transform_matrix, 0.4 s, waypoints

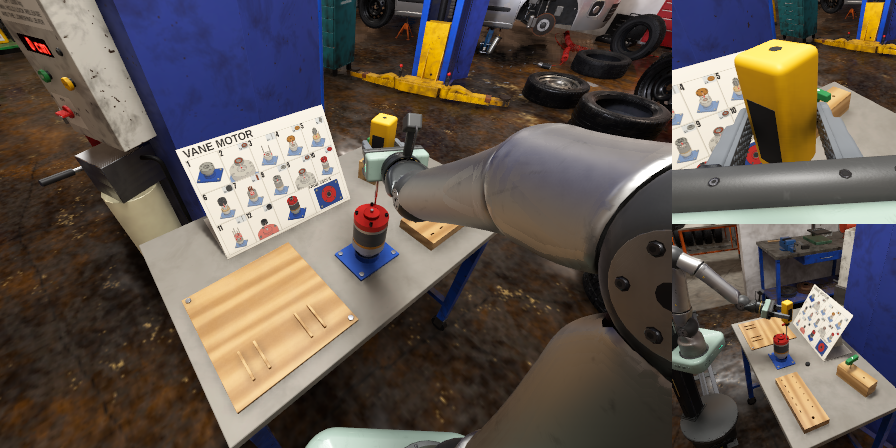R 583 80 308, 97 17 -20, 17 -99 0, 55. Base. Head 2 45. Camera 14 153 645, 70 3 -71, 4 -100 0
matrix: 0.196 0.169 0.966 0.583 0.032 -0.986 0.166 0.080 0.980 -0.001 -0.198 0.308; gripper: 0.055
base: 0.000 0.000 0.000
head: 0.038 0.788

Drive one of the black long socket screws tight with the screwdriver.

matrix: 0.192 0.169 0.967 0.583 0.032 -0.986 0.166 0.080 0.981 -0.001 -0.194 0.312; gripper: 0.045
head: 0.035 0.789
